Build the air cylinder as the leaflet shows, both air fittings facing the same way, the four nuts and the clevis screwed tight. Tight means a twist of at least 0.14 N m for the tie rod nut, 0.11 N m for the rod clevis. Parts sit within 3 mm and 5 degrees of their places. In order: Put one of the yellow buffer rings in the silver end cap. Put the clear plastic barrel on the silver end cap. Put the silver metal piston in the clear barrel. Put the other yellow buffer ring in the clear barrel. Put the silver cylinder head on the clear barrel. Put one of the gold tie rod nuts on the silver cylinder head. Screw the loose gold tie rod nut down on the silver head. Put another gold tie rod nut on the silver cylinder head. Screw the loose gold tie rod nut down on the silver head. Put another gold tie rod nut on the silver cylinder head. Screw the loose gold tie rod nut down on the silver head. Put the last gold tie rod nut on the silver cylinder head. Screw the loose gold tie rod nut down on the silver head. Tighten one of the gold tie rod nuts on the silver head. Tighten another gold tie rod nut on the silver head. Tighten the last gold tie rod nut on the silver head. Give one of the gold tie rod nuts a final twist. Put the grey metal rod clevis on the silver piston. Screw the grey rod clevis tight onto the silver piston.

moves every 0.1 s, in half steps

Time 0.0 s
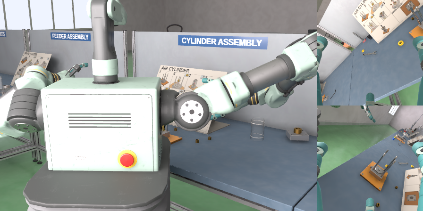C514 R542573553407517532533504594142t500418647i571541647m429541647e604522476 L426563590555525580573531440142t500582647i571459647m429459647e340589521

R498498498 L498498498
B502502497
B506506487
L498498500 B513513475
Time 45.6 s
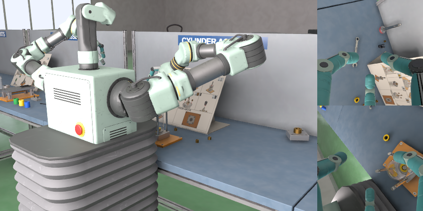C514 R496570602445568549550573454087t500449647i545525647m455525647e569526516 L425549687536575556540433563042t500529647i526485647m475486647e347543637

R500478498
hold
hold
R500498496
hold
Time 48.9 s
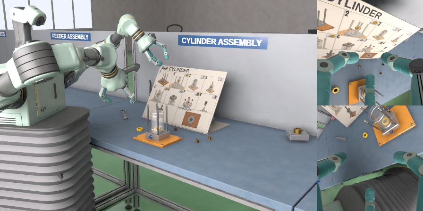C514 R464568565516568572485573434087t500449647i545525647m455525647e425525459 L503549667567575496574433496042t500529647i526485647m475486647e422543710

hold
hold
hold
hold
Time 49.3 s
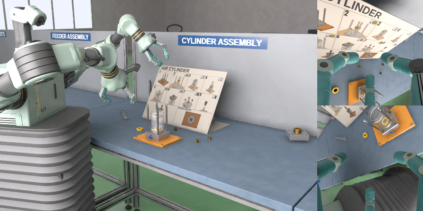C514 R464568564516568572485573434087t500449647i545525647m455525647e425525459 L503549667567575497574433496042t500529647i526485647m475486647e421543710

hold
hold
R493490468498506504500 L498462498496494502500t500497500i497502500m502501500
R489480434494514508500 L496426502492488506500t500497499i496503499m504502499
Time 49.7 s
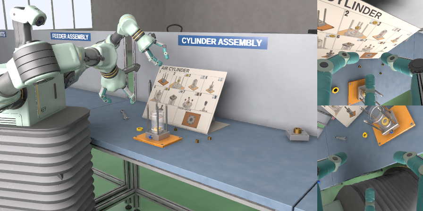C514 R464568563516568571484573434087t500449647i545525647m455525647e424525458 L503548668566575497575434497041t500528647i525485647m475486646e422543710

R484472392488526512500 L496386504488482508500t500489496i485509494m514508494
R479470364484536516500 L494364508484476512500t500498499i497501499m502501499
R477468345480548518500 L494350518478468514500t500490497i488507495m511507495
R475468341478556520500e387470454 L491346534476462515500t500503502i505497503m496498503
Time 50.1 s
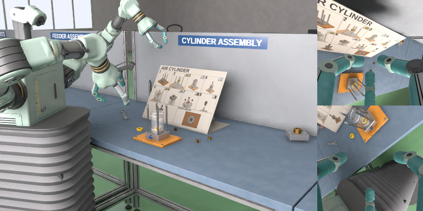C514 R462563541523576561465565433087t500449647i545525647m455525647e408522447 L503526670562579498578439514024t500521644i516491644m483490644e425527704

R475470341476564519500e389470464 L487360562474456517500t500496499i494504498m506504498
R475472341478570518500e393476472 L480384590474452519500t500505503i507496504m494496504
R477472341480576514500e399486474 L473438617474446519500i505497502
R477472341480578508500e405496476 L471492635476444519500t500504502
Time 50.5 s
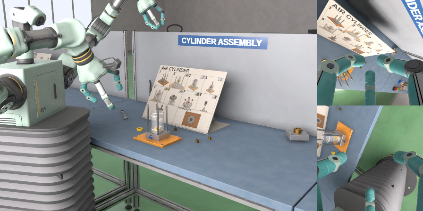C514 R458559512535585539433552447087t500449647i545525647m455525647e388518441 L500506683552585500576454546027t500523646i518490646m482489646e424509694

R477474341482580502500e412506480 L471544641476440519500
R477476341484582496500e422522478 L475576637478438522500
R479476342488580492500e431540474 L477596626480436522500
R480476340490578486500e443554473 L477604616482436520500
